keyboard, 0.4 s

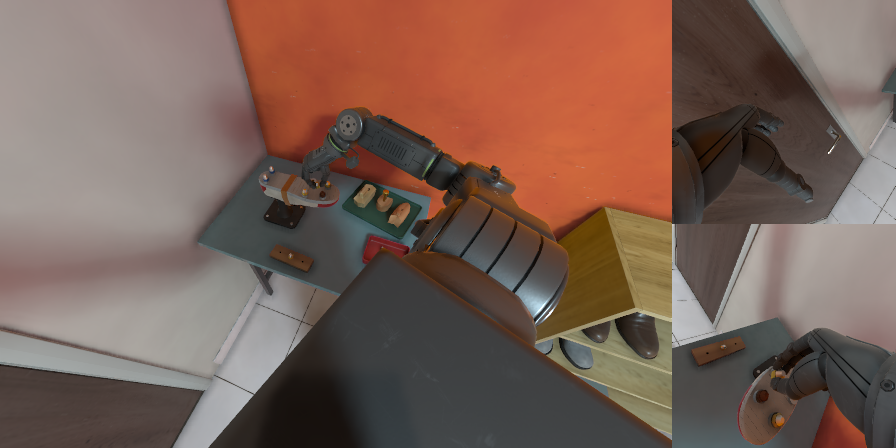R -53 510 505, 0 100 0, -100 0 -1, 9, tips 12 27 104, 20 48 105, 6 50 106, -8 36 47, -18 35 43. L -522 -30 -199, 0 100 0, 76 0 -65, 81, tips 13 10 103, 18 -89 104, 3 -89 105, -11 -90 102, -24 -88 86. Base. Head -50 54. Camera 1523, 0 81 58, 100 0 0

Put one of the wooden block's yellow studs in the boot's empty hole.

R> a18 f21 w55 e6 x9 L> w1
